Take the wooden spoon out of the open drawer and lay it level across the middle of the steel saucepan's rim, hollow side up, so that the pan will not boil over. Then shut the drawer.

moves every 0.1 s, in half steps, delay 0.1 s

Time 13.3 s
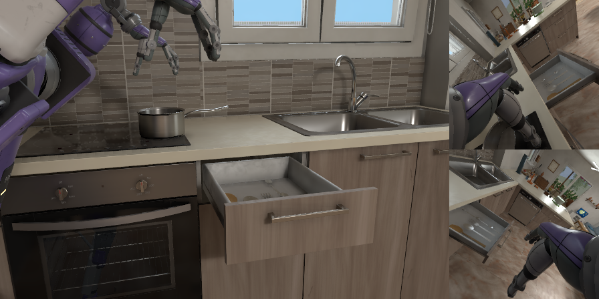C515 R481500424500600500597500524096t515488623i521606624m504606625r487607622e488458349 L449512532500600500403500476096t515512623i521394624m504394625r487393622e374515515

hold
Lm500502500
Li498500500m500519499r500511501
Li496500500m500544485r500542494
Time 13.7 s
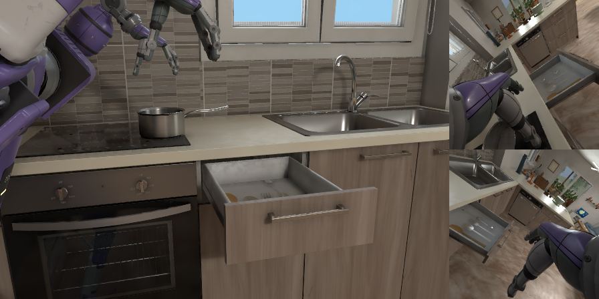C515 R481500424500600500597500524096t515488623i521606624m504606625r487607622e488458349 L449512532500600500403500476096t515512623i521394624m504396625r487394622e374515515

Li495500500m502554462r502563467
Lm502540457r503550448
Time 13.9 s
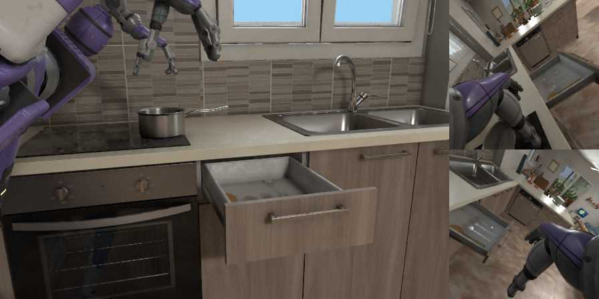C515 R481500424500600500597500524096t515488623i521606624m504606625r487607622e488458349 L449512532500600500403500476085t515512623i518395624m504429617r487424620e374515515

Li498500500m502517470r502522457
Lr501503478
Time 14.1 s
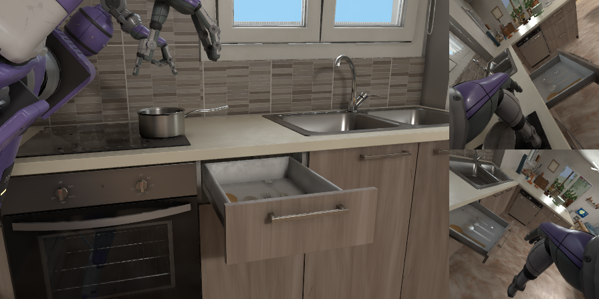C515 R481500424500600500597500524096t515488623i521606624m504606625r487607622e488458349 L449512532500600500403500476071t515512623i516396624m506455585r490460580e374515515

Lm500501494r500500492
Lt504500500i502500500m500500495r500499496
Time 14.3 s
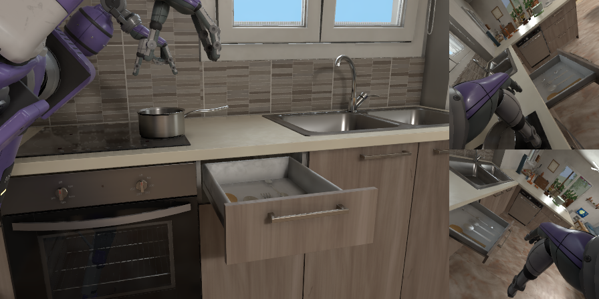C515 R481500424500600500597500524096t515488623i521606624m504606625r487607622e488458349 L449512532500600500403500476071t515512623i515395624m506457578r490460569e374515515

Lt504495501i506500500
Li506513504
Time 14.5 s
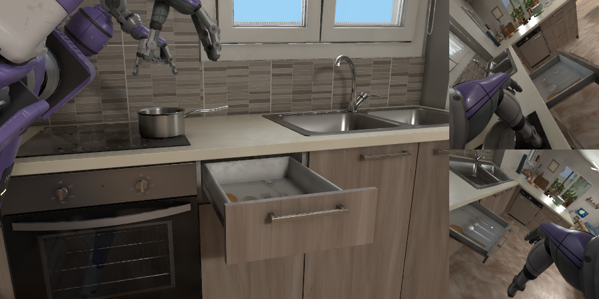C515 R481500424500600500597500524096t515488623i521606624m504606625r487607622e488458349 L449512532500600500403500476070t517512623i517395624m506457575r490460566e374515515

Li505514504
Li504514503
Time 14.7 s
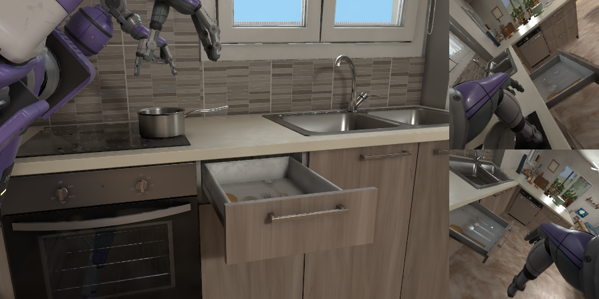C515 R481500424500600500597500524096t515488623i521606624m504606625r487607622e488458349 L449512532500600500403500476063t519508624i521402626m506457574r490460566e374515515

Li503514502
Li501514501
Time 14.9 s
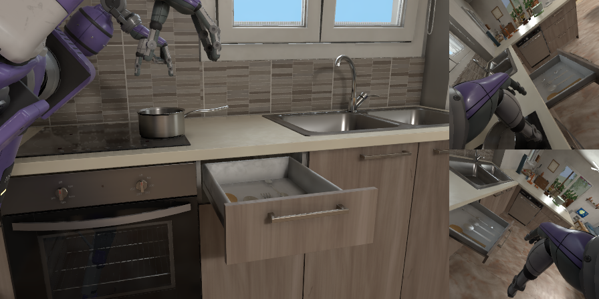C515 R481500424500600500597500524096t515488623i521606624m504606625r487607622e488458349 L449512532500600500403500476058t519507624i524411628m506457574r490460566e374515515

Li499514500
Li498514499
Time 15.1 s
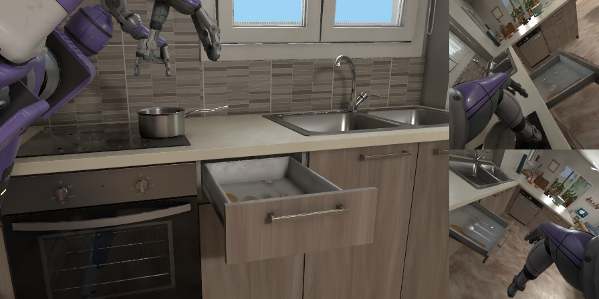C515 R481500424500600500597500524096t515488623i521606624m504606625r487607622e488458349 L449512532500600500403500476053t519507624i524420629m506457574r490460566e374515515

Li498514498
Li499514498
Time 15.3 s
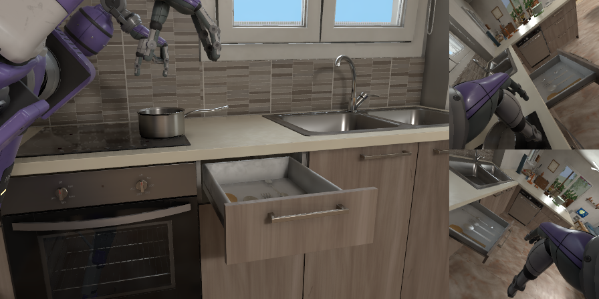C515 R481500424500600500597500524096t515488623i521606624m504606625r487607622e488458349 L449512532500600500403500476049t519507624i523429628m506457574r490460566e374515515

Li499514497
Li499513496
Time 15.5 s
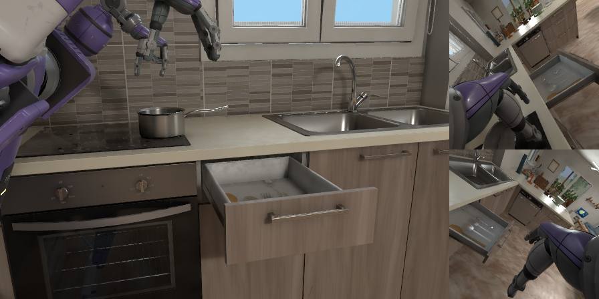C515 R481500424500600500597500524096t515488623i521606624m504606625r487607622e488458349 L449512532500600500403500476044t519507624i522438627m506457574r490460566e374515515

Li498512496
L510510498i499509496
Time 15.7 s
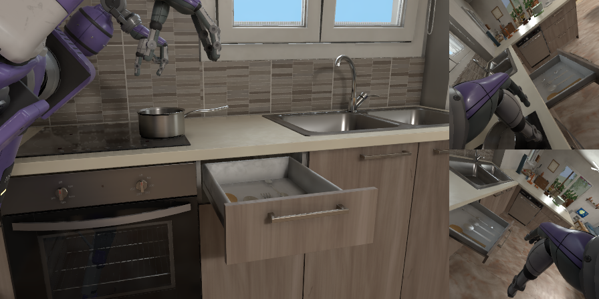C515 R481500424500600500597500524096t515488623i521606624m504606625r487607622e488458349 L449512532500600500403500476040t519507624i522447624m506457574r490460566e374515515

L525526493i499506497
L540544487i500504497
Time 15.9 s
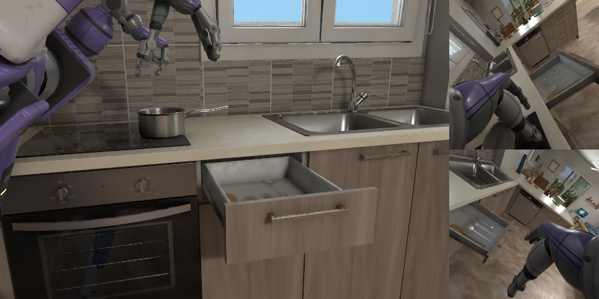C515 R481500424500600500597500524096t515488623i521606624m504606625r487607622e488458349 L450513532500600500403500476037t519507624i521453622m506457574r490460566e374515515

L553558483i500503497
L563568481i500503497
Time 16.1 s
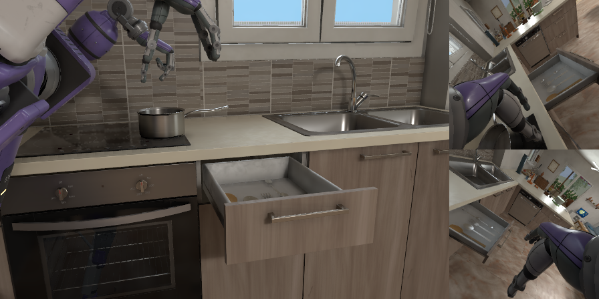C515 R481500424500600500597500524096t515488623i521606624m504606625r487607622e488458349 L455518530500600500403500476036t519507624i520456620m506457574r490460566e374515515

L567572481i500503497
L570576478i499503497
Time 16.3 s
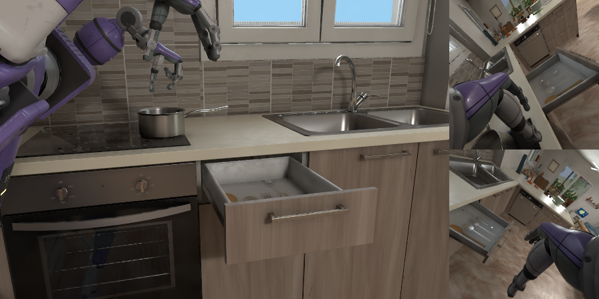C515 R481500424500600500597500524096t515488623i521606624m504606625r487607622e488458349 L461525528499600500403499476035t519507624i520458618m506457574r490460566e374515516

L573578477i499503497
L570576478i500503497
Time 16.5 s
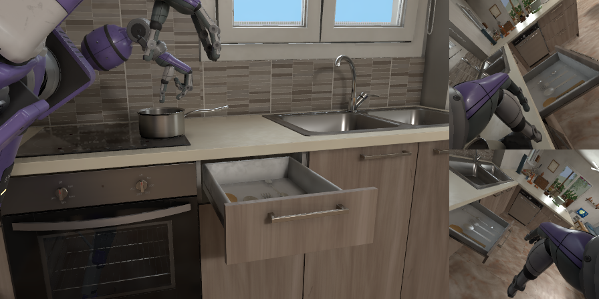C515 R481500424500600500597500524096t515488623i521606624m504606625r487607622e488458349 L469534526499600500403499476034t519507624i520460616m506457574r490460566e376514517

L572576479i500503497
L572578479i500502497
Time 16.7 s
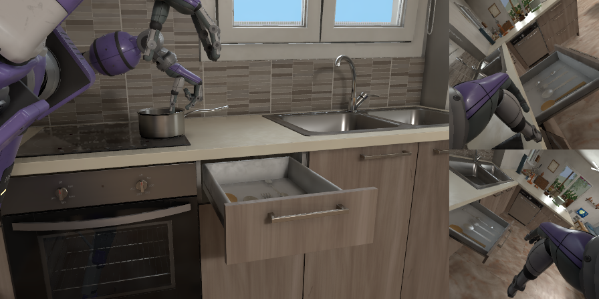C515 R481500424500600500597500524096t515488623i521606624m504606625r487607622e488458349 L476541524499600500403499476033t519507624i520461614m506457574r490460566e380512518

L572578479i500502497
L571576481i500501497
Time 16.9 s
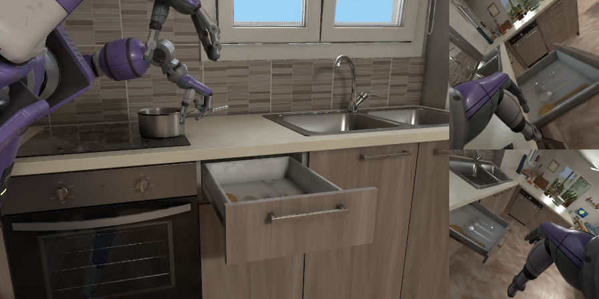C515 R481500424500600500597500524096t515488623i521606624m504606625r487607622e488458349 L484549521499600500403499476032t519507624i520463612m506457574r490460566e385510519

L572578479i500502497
L570576478i500502497
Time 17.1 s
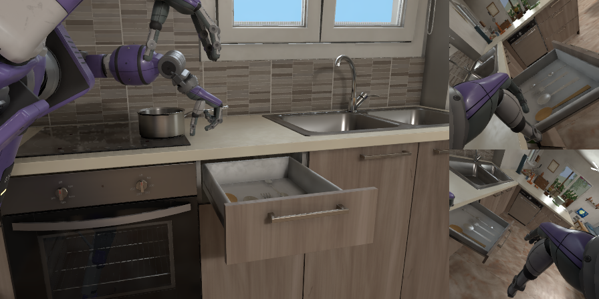C515 R481500424500600500597500524096t515488623i521606624m504606625r487607622e488458349 L491557519499600500403499476031t519507624i520464610m506457574r490460566e391507521

Re499500502 L572576479i500502496e584490503
L570574480
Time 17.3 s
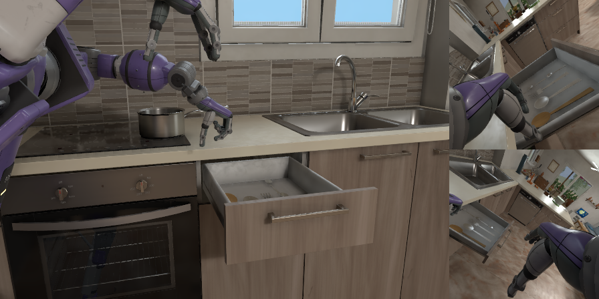C515 R481500424500600500597500524096t515488623i521606624m504606625r487607622e488458349 L498565517499600500403499476031t519507624i520465608m506457574r490460566e399505522

L568572479i499501497
L559560484i499501496e580490491
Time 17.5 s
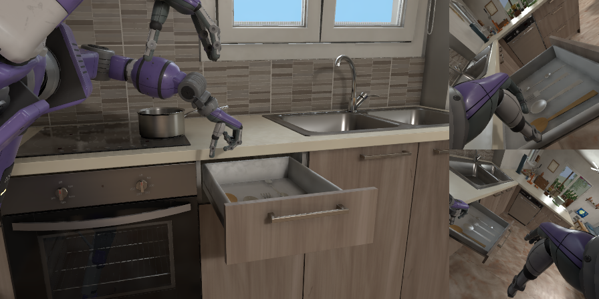C515 R481500424500600500597500524096t515488623i521606624m504606625r487607622e488458349 L505573515499600500403499476030t519507624i520466605m506457574r490460566e408505522

L549550486e568488488
L536534492i500501496e550494489
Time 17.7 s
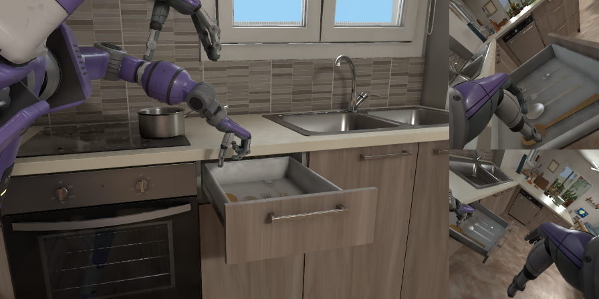C515 R482500424500600500597500524096t515488623i521606624m504606625r487607622e488458349 L511579513499600500403499476030t519507624i519467602m506457574r490460566e417504521

L523526492i500501496e532500492
L512514497i500501496
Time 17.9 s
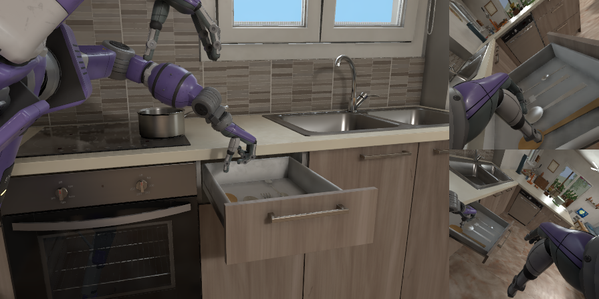C515 R481500424500600500597500524096t515488623i521606624m504606625r487607622e488458349 L514583512500600500403500476030t519507624i519468600m506457574r490460566e423503519

L507504499i500501496
hold
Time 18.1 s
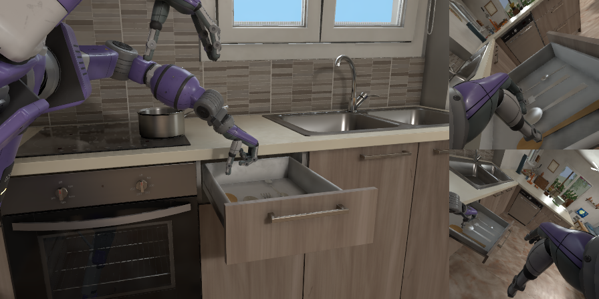C515 R481500424500600500597500524096t515488623i521606624m504606625r487607622e488458349 L515584512500600500403500476029t519507624i519468597m506457574r490460566e425503519

hold
L500502500
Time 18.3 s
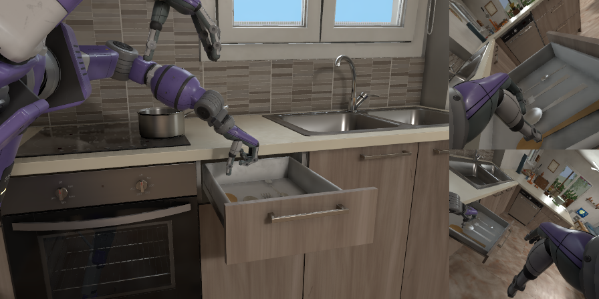C515 R481500424500600500597500524096t515488623i521606624m504606625r487607622e488458349 L516584512500600500403500476029t519507624i519469596m506457574r490460566e425503519

L500518500e510500498
L500536500e518498494
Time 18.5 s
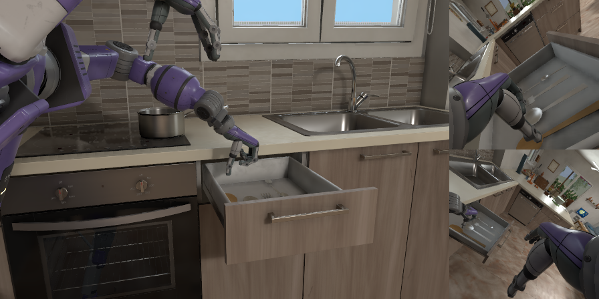C515 R481500424500600500597500524096t515488623i521606624m504606625r487607622e488458349 L516584512500600500403500476029t519507624i519469595m506457574r490460566e425504519

L500552500e523504492
L500562500e533514490
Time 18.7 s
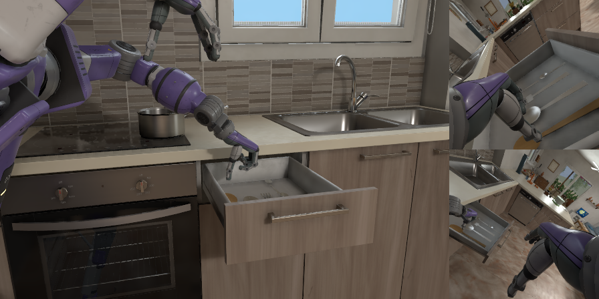C515 R481500424500600500597500524096t515488623i521606624m504606625r487607622e488458349 L516589512500600500403500476029t519507624i519469595m506457574r490460566e427503518

L497572501e533516488
L497566501e536520487
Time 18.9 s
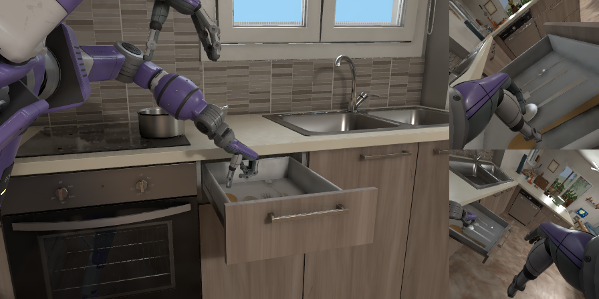C515 R481500424500600500597500524096t515488623i521606624m504606625r487607622e488458349 L516596512500600500403500476029t519507624i519469595m506457574r490460566e430505517

L500556500e527514488
L498550499e524518489
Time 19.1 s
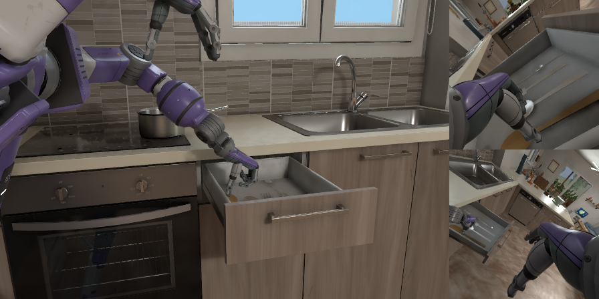C515 R481500424500600500597500524096t515488623i521606624m504606625r487607622e488458349 L515603512500600500403500476029t519507624i519469595m506457574r490460566e434506516

L500534500e514516493
L500526500e509514495
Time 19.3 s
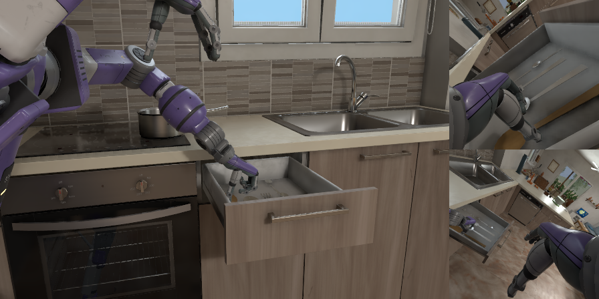C515 R481500424500600500597500524096t515488623i521606624m504606625r487607622e488458349 L515607512500600500403500476029t519507624i519469595m506457574r490460566e437508515

L502520501e506512496
L504518502
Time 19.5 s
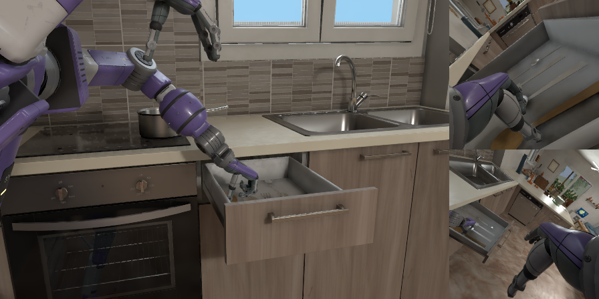C515 R481500424500600500597500524096t515488623i521606624m504606625r487607622e488458349 L515610512500600500403500476029t519507624i519469595m506457574r490460566e438510514

L505510509502500501500
L506504518504500500500
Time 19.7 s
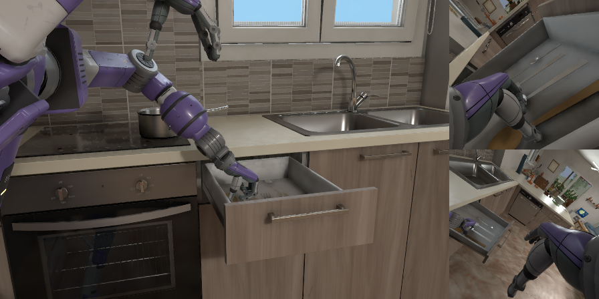C515 R481500424500600500597500524096t515488623i521606624m504606625r487607622e488458349 L516612512500600500403500476029t519507624i519469595m506457574r490460566e439511513

L501500529508500501500
L492500538512500503500
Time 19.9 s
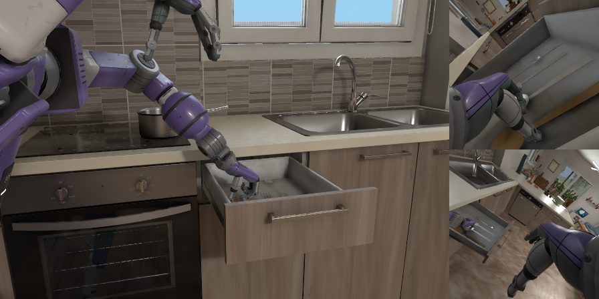C515 R481500424500600500597500524096t515488623i521606624m504606625r487607622e488458349 L516612514500600502403500476029t519507624i519469595m506457574r490460566e440511513

L491498542512500503500
L490500544512500503500
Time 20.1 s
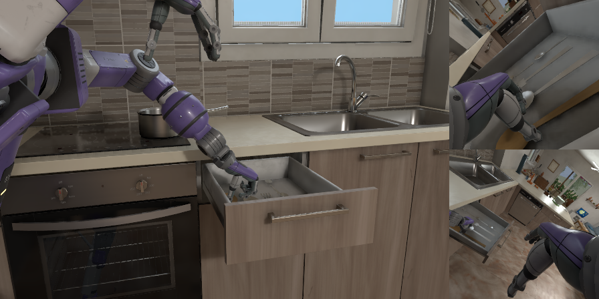C515 R481500424500600500597500524096t515488623i521606624m504606625r487607622e488458349 L515612519499600506403500476029t519507624i519469595m506457574r490460566e440511513

L491500546514500504500
L492498544514500504500
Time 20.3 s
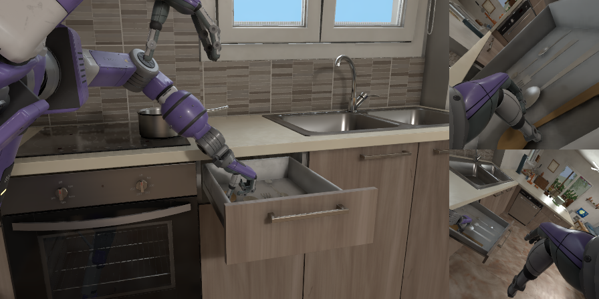C515 R481500424500600500597500524096t515488623i521606624m504606625r487607622e488458349 L514612523497599510403500476029t519507624i519469595m506457574r490460566e439511513

L493498543512500503500
L492500540512500503500
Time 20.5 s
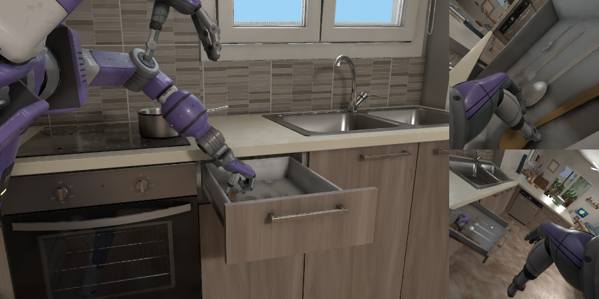C515 R481500424500600500597500524096t515488623i521606624m504606625r487607622e488458349 L513611528496599515403500476029t519507624i519469595m506457574r490460566e440510513

L493500532510500502500
L492500523508500501500
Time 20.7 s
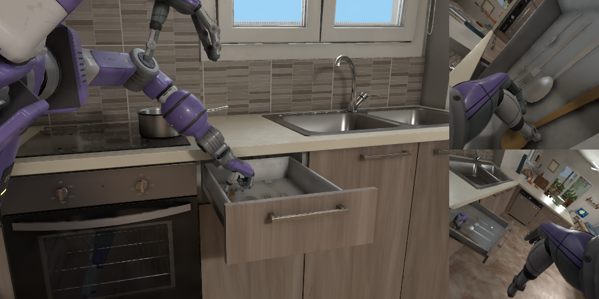C515 R481500424500600500597500524096t515488623i521606624m504606625r487607622e488458349 L513611532495598519403500476029t519507624i519469595m506457574r490460566e439510513

L494496513
L495494502
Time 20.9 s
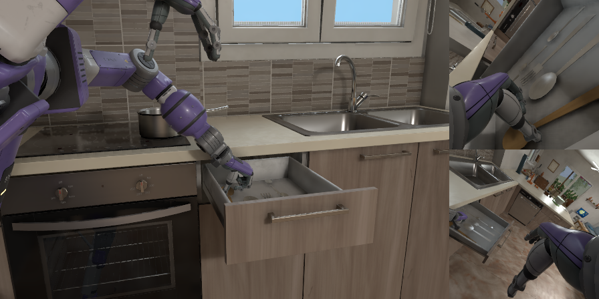C515 R481500424500600500597500524096t515488623i521606624m504606625r487607622e488458349 L512611534495598521403500476029t519507624i519469595m506457574r490460566e439510513

hold
hold
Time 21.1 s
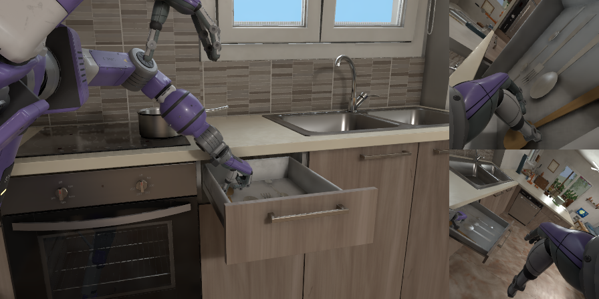C515 R481500424500600500597500524096t515488623i521606624m504606625r487607622e488458349 L511611534495598521403500476029t519507624i519469595m506457574r490460566e438510514

L500500500
hold
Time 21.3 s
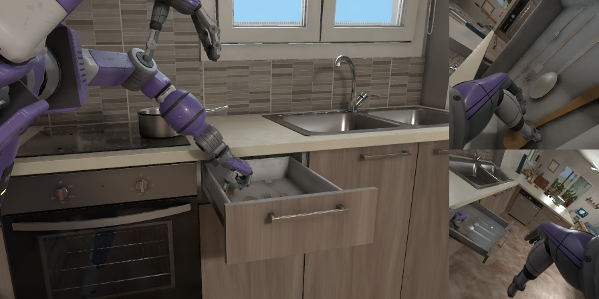C515 R481500424500600500597500524096t515488623i521606624m504606625r487607622e488458349 L511610534495598521403500476029t519507624i519469595m506457574r490460566e438510514

hold
L502500496496500500500
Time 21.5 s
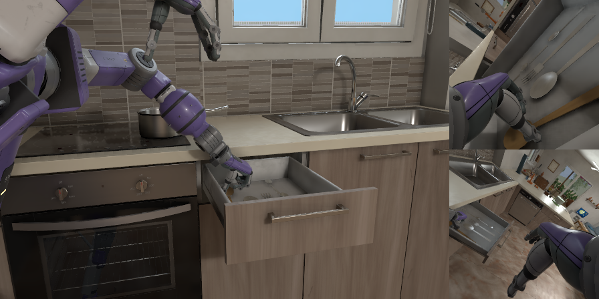C515 R481500424500600500597500524096t515488623i521606624m504606625r487607622e488458349 L511610534495598521403500476029t519507624i519469595m506457574r490460566e438510514

L501500492492500499500
L502500490490500498500
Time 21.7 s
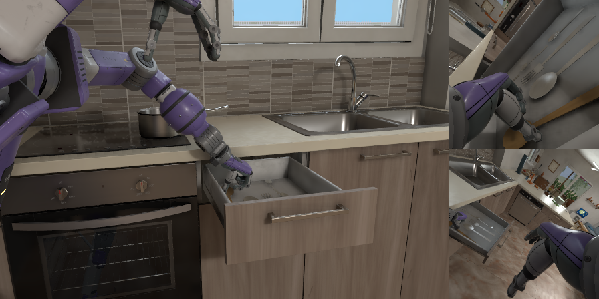C515 R481500424500600500597500524096t515488623i521606624m504606625r487607622e488458349 L511611534495598520403500476029t519507624i519469595m506457574r490460566e438510514

L500502489488500497500
L503502488488500497500
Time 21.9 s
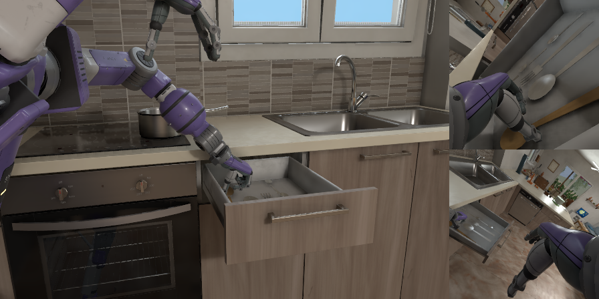C515 R481500424500600500597500524096t515488623i521606624m504606625r487607622e488458349 L512611533496599516403500476029t519507624i519469595m506457574r490460566e438509514

L502502490490500498500
L502502490490500498500
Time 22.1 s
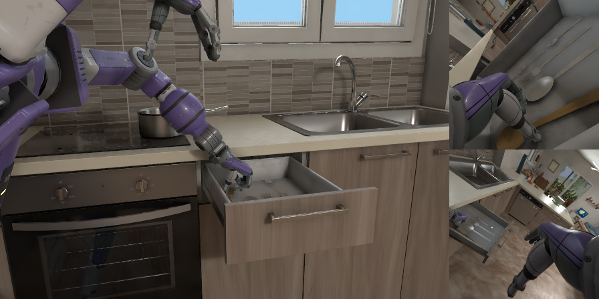C515 R481500424500600500597500524096t515488623i521606624m504606625r487607622e488458349 L512611531497599512403500476029t519507624i519469595m506457574r490460566e439509514

L500502489490500498500
L500502489491500496500
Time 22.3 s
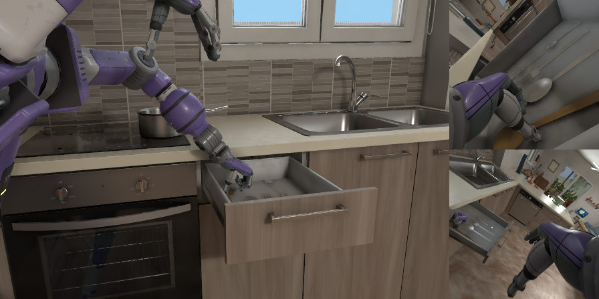C515 R481500424500600500597500524096t515488623i521606624m504606625r487607622e488458349 L512611530498600508403500476029t519507624i519469595m506457574r490460566e439509513

L500502489491500496500
L501502492490500498500
